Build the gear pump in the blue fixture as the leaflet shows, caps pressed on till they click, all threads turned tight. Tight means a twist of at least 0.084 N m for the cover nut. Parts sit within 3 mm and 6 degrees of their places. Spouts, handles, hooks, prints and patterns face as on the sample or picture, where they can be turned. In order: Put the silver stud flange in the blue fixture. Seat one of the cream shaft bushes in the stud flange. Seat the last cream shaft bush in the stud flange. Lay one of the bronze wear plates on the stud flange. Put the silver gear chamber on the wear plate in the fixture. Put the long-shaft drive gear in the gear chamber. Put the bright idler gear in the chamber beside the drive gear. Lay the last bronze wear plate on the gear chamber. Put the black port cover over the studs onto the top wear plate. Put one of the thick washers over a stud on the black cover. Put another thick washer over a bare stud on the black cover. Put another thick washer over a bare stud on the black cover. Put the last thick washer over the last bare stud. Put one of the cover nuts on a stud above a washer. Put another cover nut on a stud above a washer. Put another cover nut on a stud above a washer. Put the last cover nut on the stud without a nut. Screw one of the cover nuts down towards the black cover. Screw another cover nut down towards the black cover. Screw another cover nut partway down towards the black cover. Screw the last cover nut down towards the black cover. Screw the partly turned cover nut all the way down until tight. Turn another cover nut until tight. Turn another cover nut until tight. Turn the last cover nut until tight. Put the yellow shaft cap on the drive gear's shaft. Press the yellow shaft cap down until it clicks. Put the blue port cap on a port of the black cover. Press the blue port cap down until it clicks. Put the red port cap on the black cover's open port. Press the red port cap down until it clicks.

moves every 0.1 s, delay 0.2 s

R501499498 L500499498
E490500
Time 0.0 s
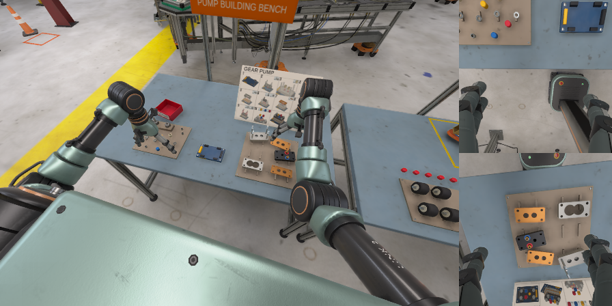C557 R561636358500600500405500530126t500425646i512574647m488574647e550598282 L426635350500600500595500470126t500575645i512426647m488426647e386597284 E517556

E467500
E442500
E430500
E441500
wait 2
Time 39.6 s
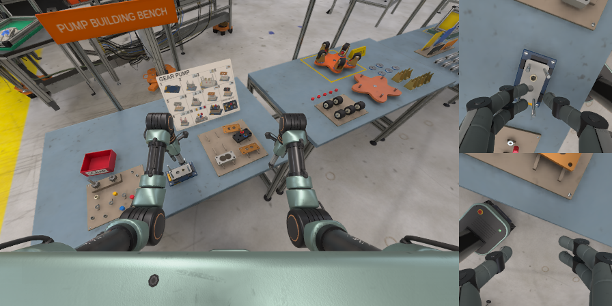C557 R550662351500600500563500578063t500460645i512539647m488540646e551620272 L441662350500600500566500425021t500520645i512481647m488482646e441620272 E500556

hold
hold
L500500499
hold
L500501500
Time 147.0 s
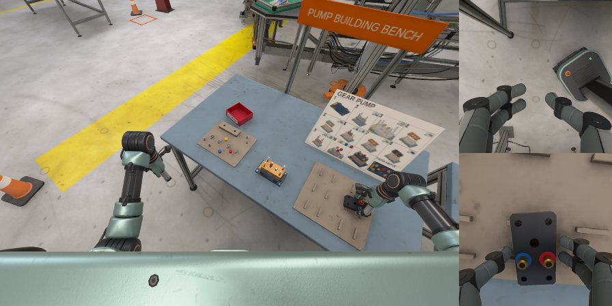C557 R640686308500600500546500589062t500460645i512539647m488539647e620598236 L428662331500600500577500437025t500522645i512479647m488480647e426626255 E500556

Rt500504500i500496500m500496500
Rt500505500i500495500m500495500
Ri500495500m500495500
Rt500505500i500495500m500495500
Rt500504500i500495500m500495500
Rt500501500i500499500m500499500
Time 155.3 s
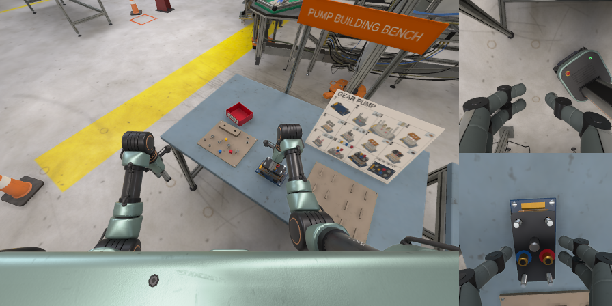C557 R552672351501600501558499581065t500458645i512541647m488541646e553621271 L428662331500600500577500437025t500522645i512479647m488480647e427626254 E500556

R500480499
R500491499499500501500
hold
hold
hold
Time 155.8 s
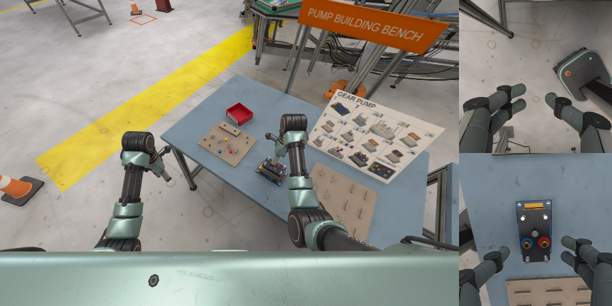C557 R552662351500600501558500581069t500456646i512543647m488542646e553620273 L428662331500600500577500437025t500522645i512479647m488480647e427626254 E500556

hold
B501500495
B501499485
B502498473
B503496462
B505496451
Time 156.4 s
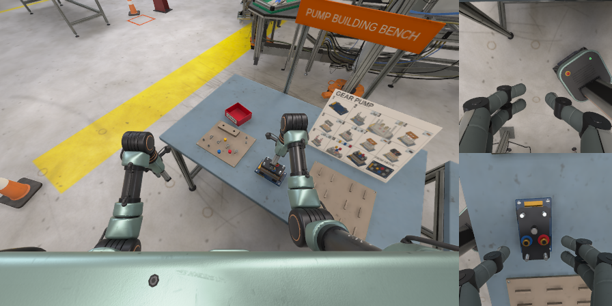C557 R552662351500600500558500581069t500456646i512543647m488543646e554620272 L429662331500600500577500437025t500522645i512479647m488480647e428626255 E500556

B505495442
B506495434
B506494428
B507493421
B507493417
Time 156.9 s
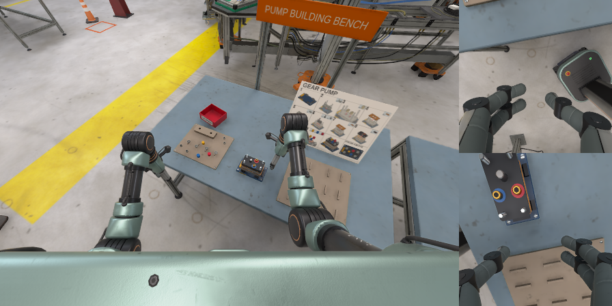C557 R552662351500600500558500581069t500456646i512543647m488543646e554620271 L428662331500600500577500437025t500522645i512479647m488480647e428626256 E500556

B507493415
B507493414
B507492416
B507493418
B506493422
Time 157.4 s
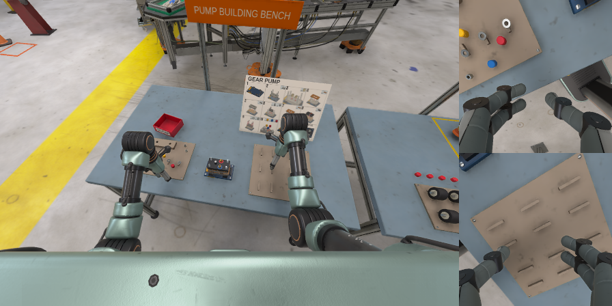C557 R551662351500600500558500581069t500456646i512543647m488543646e555620271 L428662331500600500577500437025t500522645i512479647m488480647e428626257 E500556

B505494430
B505494437
B505496444
B504497455
B503497465
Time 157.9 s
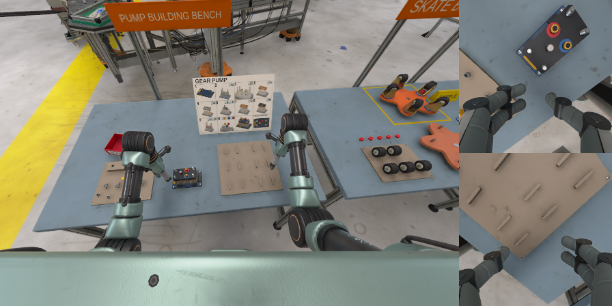C557 R551662351499600500558500581069t500456646i512543647m488543646e552620272 L428662331500600500577500437025t500522645i512479647m488480647e426626254 E500556

B502498476
B501499488
hold
hold
hold
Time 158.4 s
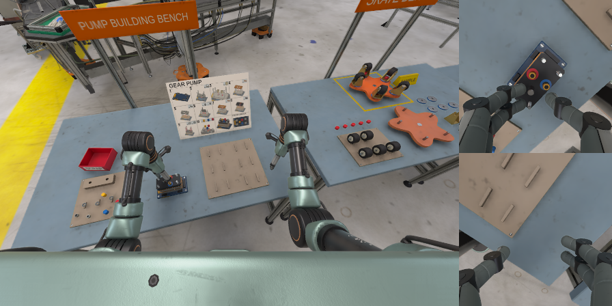C557 R551662351499600500558500581069t500456646i512543647m488543646e552620272 L428662331500600500577500437025t500522645i512479647m488480647e426626254 E500556

hold
hold
hold
Lt500504501i500497501m500496501
Lt500517505i500483504m500483504
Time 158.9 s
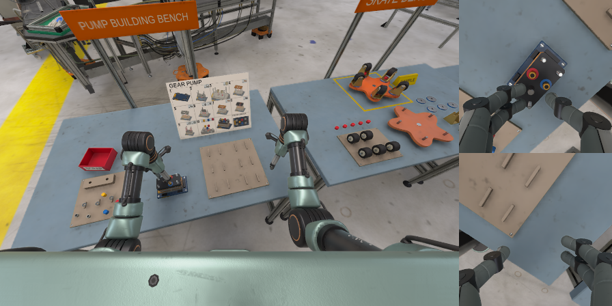C557 R551662351500600500558500581069t500456646i512543647m488543646e553620273 L428662331500600500577500437025t500522645i512479647m488480647e427626254 E500556

Lt500533505i500467504m500466504
Lt500542500i500456500m500456500
Lt500537496i500465497m500465497
Li500478496m500478496
Li500489497m500489497
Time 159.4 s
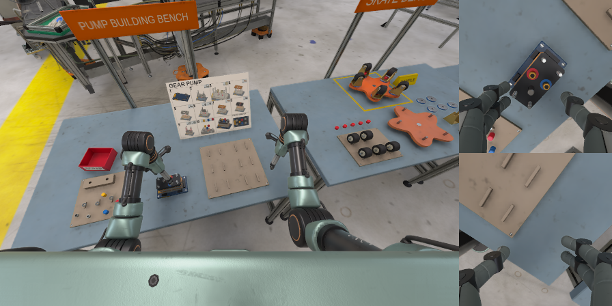C557 R551662351500600500558500581069t500456646i512543647m488543646e553620273 L428662331500600500577500437099t500559650i512442651m488442651e427626254 E500556

Lt500504498
Lt500502499i500498499m500498499
L497499498500499500500t500492499i500508499m500508499
L492499497500497500500t500488500i500511500m500511500
L482500495500492500500t500488500i500511500m500511500
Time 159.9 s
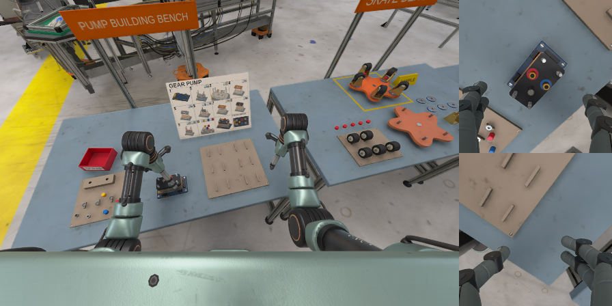C557 R551662351500600500558500581069t500456646i512543647m488543646e553620273 L428662331500600500577500437126t500575645i512427647m488427647e426626254 E500556

L470501493500487500500t500491500i500511500m500511500
L457504491500482500500t500493500i500511500m500511500
L448508489500478500500t500494500i500511500m500511500
L444513488500476500500t500494500i500511500m500511500
L444519488500476500500t500494500i500511497m500511497
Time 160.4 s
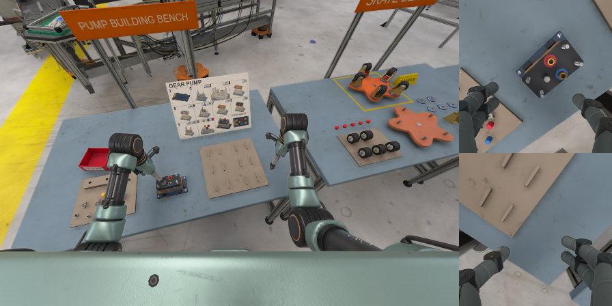C557 R551662351500600500558500581069t500456646i512543647m488543646e553620272 L414663328500600500589500454095t500558646i512446647m488446647e407621250 E500556

L446523489501477500500t500493500i500511493m500511493
L448525489501477500500t500492500i500512487m500512487
L452524489500479500500t500491497i500512487m500512487
L461521491500482501500t500491493i500511490m500511490
L473518494500488501500t500491490i500510495m500510495
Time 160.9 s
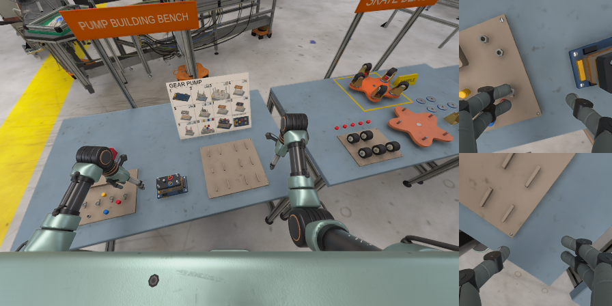C557 R552662351500600500558500581069t500456646i512543647m488543646e553620273 L384676322501600500600499498063t500546645i512466635m488467635e388610243 E500556

L486515496t500489487i500509498m500509498
L497508498t500489490i500505500m500505500
Lt500492494i500504500m500504500
Lt500494498
L501499499t500495499
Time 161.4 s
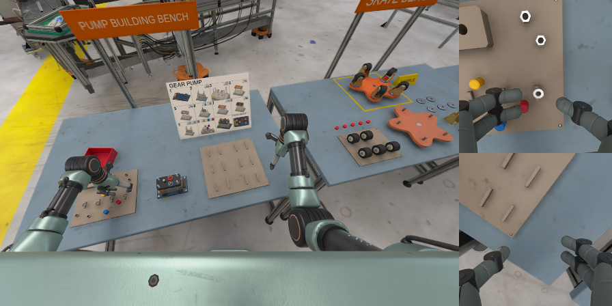C557 R552662351500600500558500581069t500456646i512543647m488543646e553620273 L376682321500600500600500508035t500530630i512477631m488478631e387609243 E500556

Lt500495500
Lt500496500
Lt500494499i500503499m500503499
Lt500499500i500501500m500501500
Lt500497498i500503499m500503499
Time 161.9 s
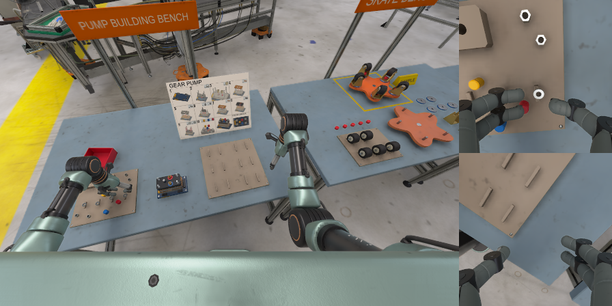C557 R552662351500600500558500581069t500456646i512543647m488543646e553620273 L376683321500600500600500508028t500524630i512479630m488479630e387609243 E500556

L502498499t500500501i500499500m500499500
hold
L502498499500499500500t500501501i500498501m500498501
hold
hold
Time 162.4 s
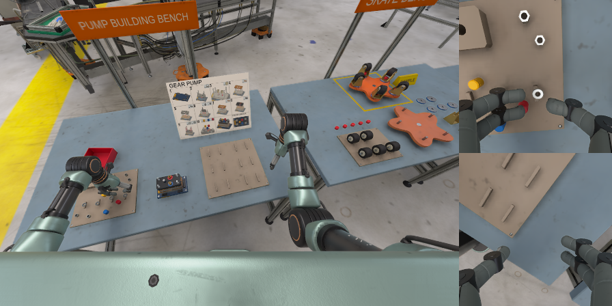C557 R552662351500600500558500581069t500456646i512543647m488543646e553620273 L377682321500600500600500509025t500522630i512480630m488480630e387609243 E500556

L501499499501505500500
L501499499501512500500
L501499499500523501500
L502499501500533501500
L504500502500543501500
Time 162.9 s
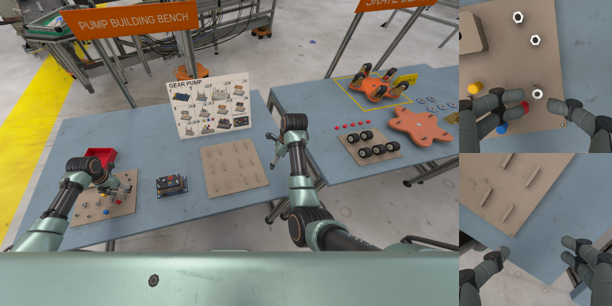C557 R552662351500600500558500581069t500456646i512543647m488543646e553620273 L377682321499600500599501487026t500522630i512479631m488479631e387609243 E500556

L505501503500550501500
L505502503500552501500
L505501503500554500500
L505501502501554500500
L504501502501554500500
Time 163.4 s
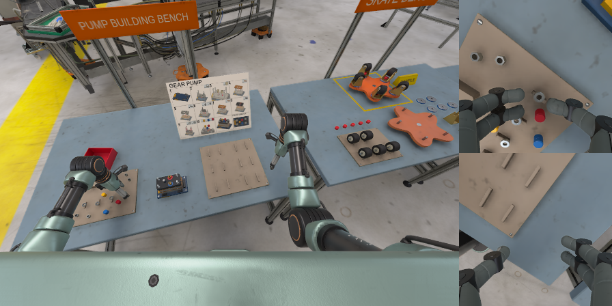C557 R552662351500600500558500581069t500456646i512543647m488543646e553620273 L379683323499600501553501415026t500522630i512479631m488479631e390611244 E500556

L504501501501554501500
L503501502501553500500
L503501501501546500500
L502502501501540500500
L503504500500525500500
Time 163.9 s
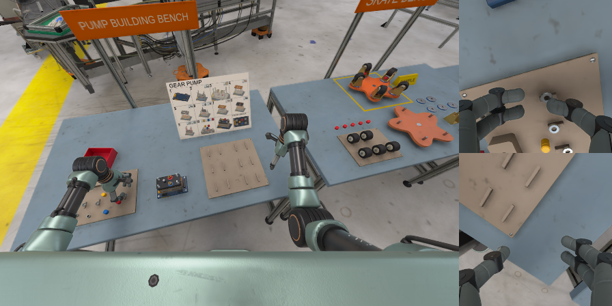C557 R552662351500600500558500581069t500456646i512543647m488543646e553620273 L380685324501600503474503404026t500522630i512479631m488479631e391612245 E500556

L503506501500513500500
L502505500
hold
L501499499
hold
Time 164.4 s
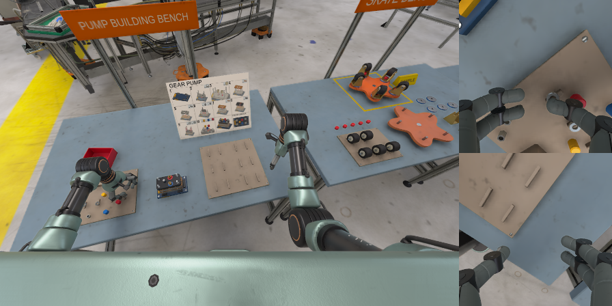C557 R552662351500600500558500581069t500456646i512543647m488543646e553620273 L381687325501600503452503412026t500522630i512479631m488479631e392613246 E500556

L501499499
L500503499
L500507500
L501508499
L502506498
L504504496
L506504495
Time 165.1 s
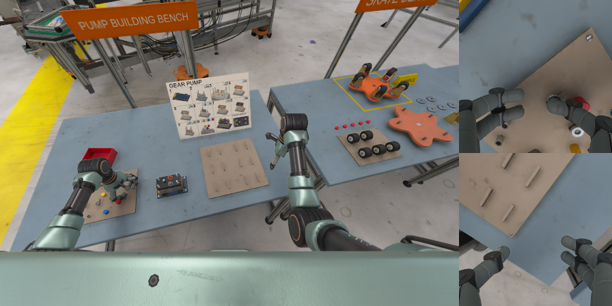C557 R552662351500600500558500581069t500456646i512543647m488543646e553620273 L381690325501600503452503412025t500521628i512479631m488479631e394614246 E500556

L506505494t500502502
L506506493
L506505493t500503503
L505503493t500504504
L504499494
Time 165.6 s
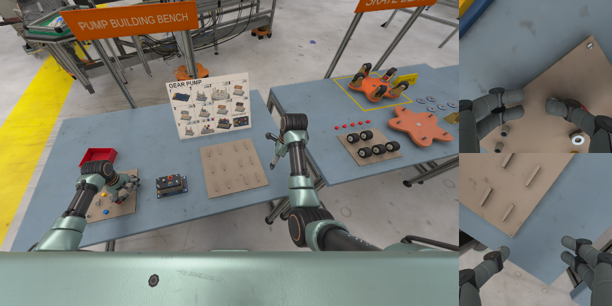C557 R551662351500600500558500581069t500456646i512543647m488543646e552620273 L383691323501600503452503412023t500520627i512479631m488479631e395615245 E500556

L503496494500501500500t500504503
L499490492t500501500
L495487489499502501500t500499499
L492490487498502501500
L492496487498503501500
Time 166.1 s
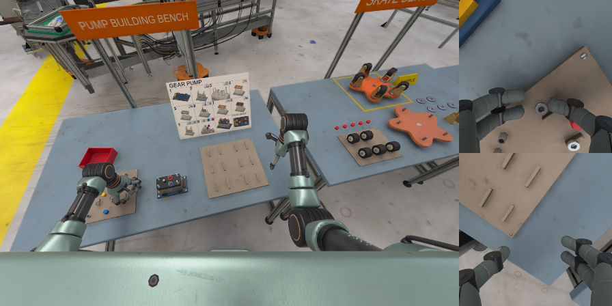C557 R552662351500600500558500581069t500456646i512543647m488543646e553620273 L384689320500600502451502413027t500523631i512479631m488479631e392613241 E500556

L495499491t500499499
hold
hold
hold
L501494501
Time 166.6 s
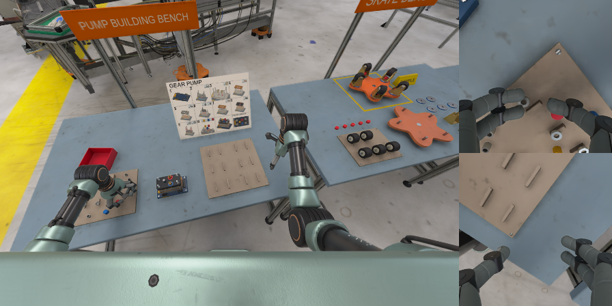C557 R552662351500600500558500581069t500456646i512543647m488543646e553620273 L382688316500600500448500414026t500522629i512479631m488479631e390612239 E500556

L501490502500498500500
L501490503500488500500
L501495504500478500500
L500498505500472500500
L501501505500472500500
L501505504500481500500
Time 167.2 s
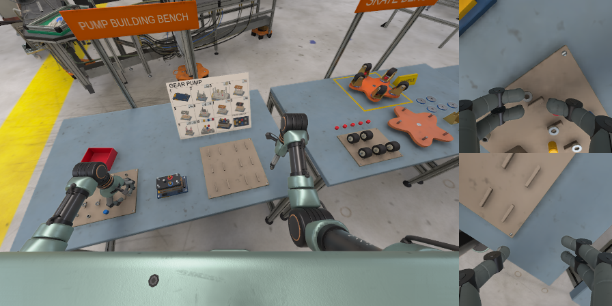C557 R552662351500600500558500581069t500456646i512543647m488543646e553620273 L381685319500600500472500404026t500522629i512479631m488479631e390611241 E500556

L502508502
L501505500
hold
L501499499
hold
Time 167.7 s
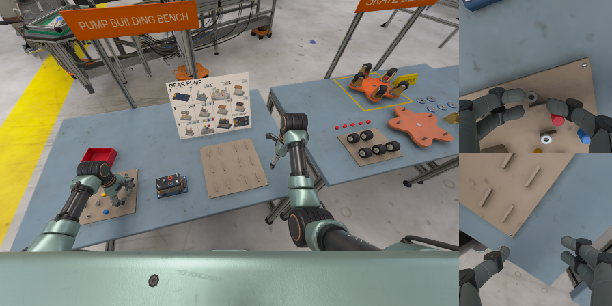C557 R552662351500600500558500581069t500456646i512543647m488543646e553620273 L382688320500600500488500401026t500522629i512479631m488479631e392613242 E500556

L501500500
L499504502
L498508503
L499510502
L500508500
L501504500
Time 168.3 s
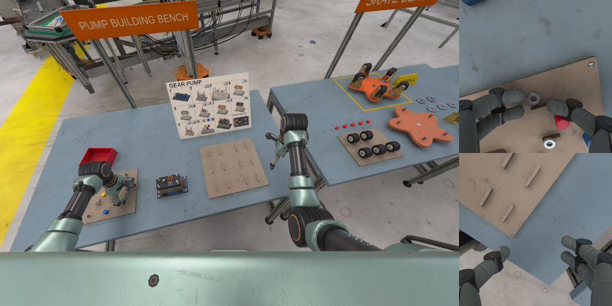C557 R552662351500600500558500581069t500456646i512543647m488543646e553620273 L381691321500600500488500401026t500522629i512479631m488479631e394614244 E500556

hold
L499501499
Lt500501502
Lt500497502i500504500m500504500
Lt500496501i500505500m500505500
Li500505500m500505500
